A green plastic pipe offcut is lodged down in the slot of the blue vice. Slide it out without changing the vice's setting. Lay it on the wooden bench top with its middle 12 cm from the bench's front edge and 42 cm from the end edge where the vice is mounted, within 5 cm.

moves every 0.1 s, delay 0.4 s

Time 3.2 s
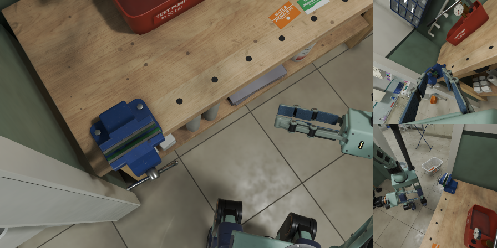C574 R546693308403516520526562574045e576606271

R460517507516480497500e478513517
R461516507516480497500e478512514
R460516508517480497500e477513512
R462515508517482498500e477512510
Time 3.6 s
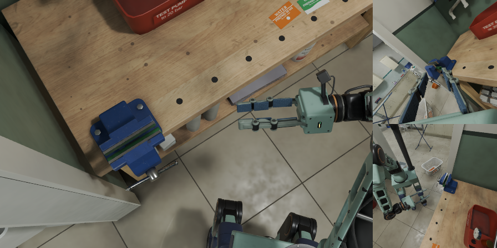C574 R526701312402516488497544590045e568615283

R464515506516482498500
R467514506515484499500
R473512506513487499500
R479509504511490499500
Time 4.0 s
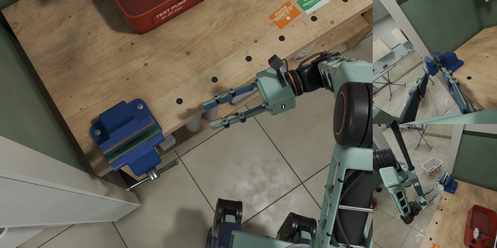C574 R509708315410525464468521593045e558621289

R485506503508493499500
R491504502505496500500
R496502501502498500500
hold
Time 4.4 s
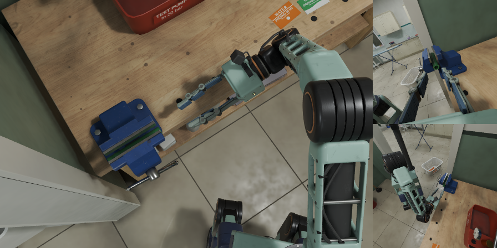C574 R496713317420535451449504586045e550625291

R499500500
hold
hold
R497501498
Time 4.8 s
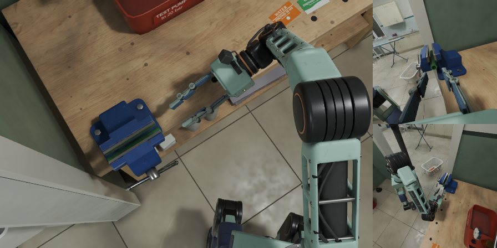C574 R494715317423537448444500583045e548626292

R493503495
R486506490
R480508486
R478507485
R479505486
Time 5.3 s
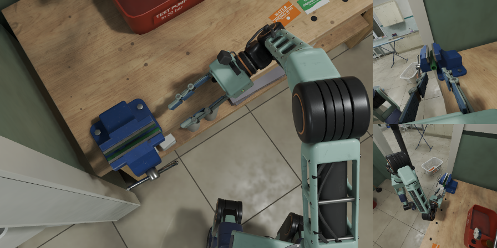C574 R492715316423537449445500583045e547626291

R484503489
R488502492
R493501496
R497500498
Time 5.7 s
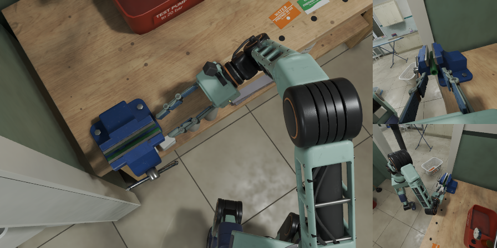C574 R483718310423537449445500583045e543625290

hold
hold
R500500500500501500468
hold
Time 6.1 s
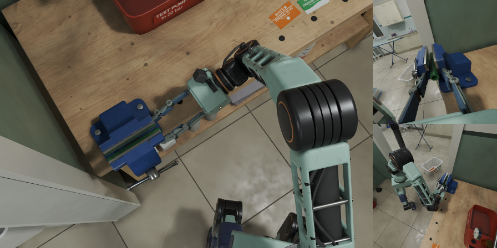C574 R480719307423537449445500583045e542624289

hold
hold
hold
hold
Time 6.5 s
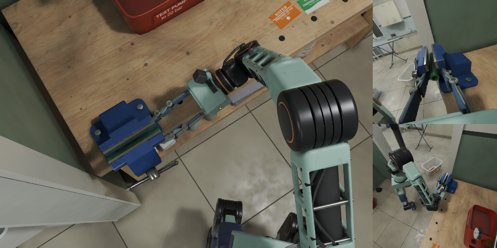C574 R480719307422537449445500584032e542624289

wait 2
R502500502
R506499505
R516499510501499500500
R525499516e507506506
R534499522
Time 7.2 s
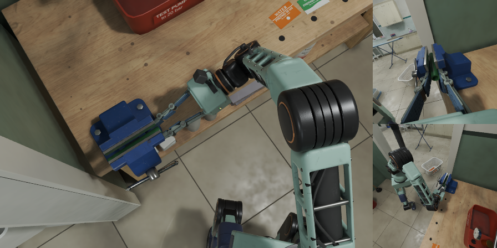C574 R480719307422537449445500584024e542624289

R539500526
R542500527
R543500528
R542500527500503500500
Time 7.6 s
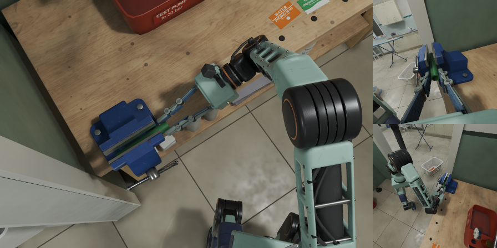C574 R488718313423538449445499583024e546626291

R540501526500506500500
R534502526500511501500
R526503526500516501500
R520505525500518500500
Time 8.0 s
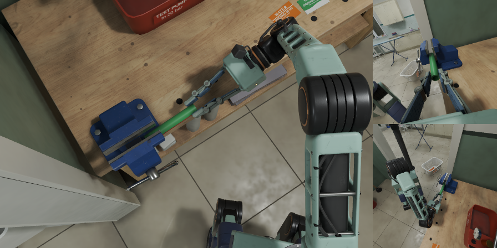C574 R506718325423538449445500583024e555633297

R515506524500517499500
R510507525500517500500e506499499
R507509526500518500500
R504512525500518500500
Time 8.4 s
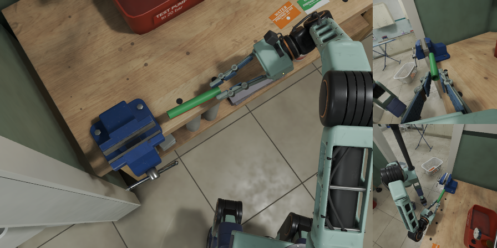C574 R520719337414537464461500592024e564635298

R503513524500517500500
R501517523500516500500
R501519522500514500500
R501518517500509500500
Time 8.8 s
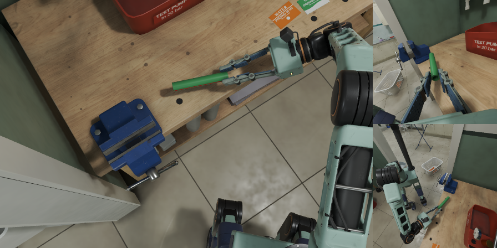C574 R524723348408537488487500599024e567635298

R501516512500504499500
R500510507
R500505503
hold
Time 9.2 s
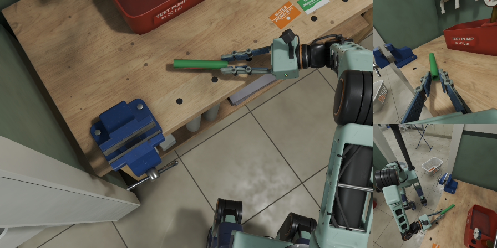C574 R525730358407537508509500600024e568638300

hold
R500500500500500500512
R500499500500500500522
hold
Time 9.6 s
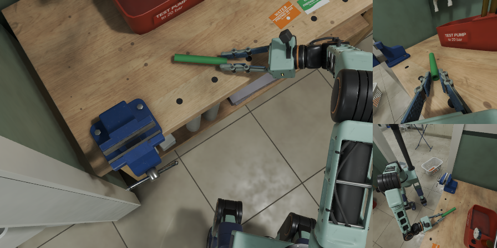C574 R525734361408538510511500599024e569641301

hold
hold
R501499500500500500514
R505494499
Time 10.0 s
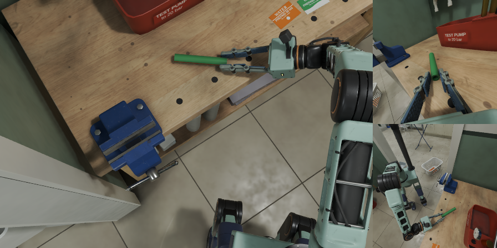C574 R525734361408538510511500599038e569640301

R511487498500500498540
R517477497499500492540
R521467497498500486540
R523459496497499483540
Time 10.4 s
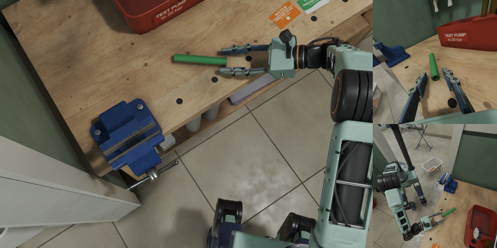C574 R525734361408538510511500599057e569640301

R522459497497499482540
R517466498498500484533
R510476499499500488500
R504488500499499494500
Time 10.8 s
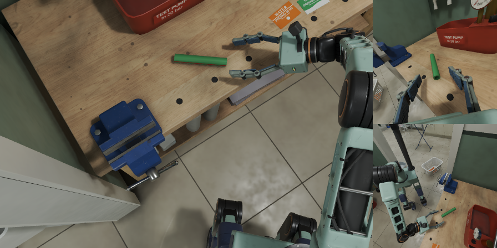C574 R533722360414551510511499599099e566625292

hold
R500501500
hold
hold
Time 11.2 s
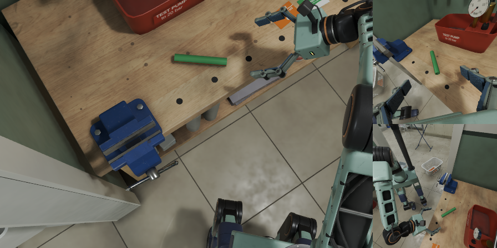C574 R540708359427567509511499599138e561616284

hold
hold
hold
hold
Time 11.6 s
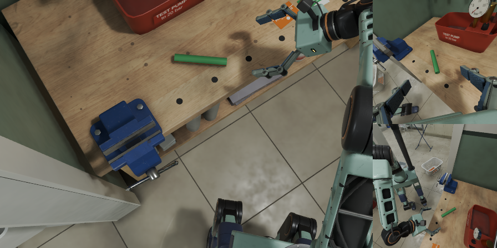C574 R540708359427568508511500599138e561616284

hold
hold
hold
hold
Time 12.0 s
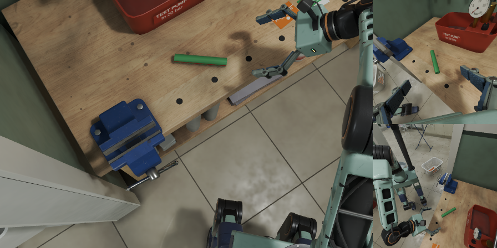C574 R540708359427568508511500599138e561616284

hold
hold
hold
hold
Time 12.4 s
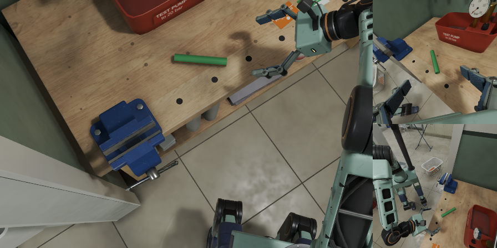C574 R540708359427568508511500599138e561616284

done
